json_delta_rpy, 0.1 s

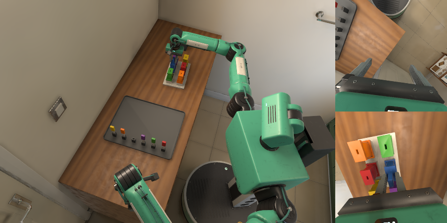R 334 -769 948, 0 -2 -100, 94 -34 0, 24. L 618 116 1092, 0 0 -100, 0 100 0, 110. Base. Camera 558 349 2052, -11 -54 -84, -99 11 6

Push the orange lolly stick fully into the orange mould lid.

{"right": {"position": {"x": -0.4, "y": 0.0, "z": 2.7}}, "left": {"position": {"x": -0.2, "y": 0.4, "z": 0.1}}}
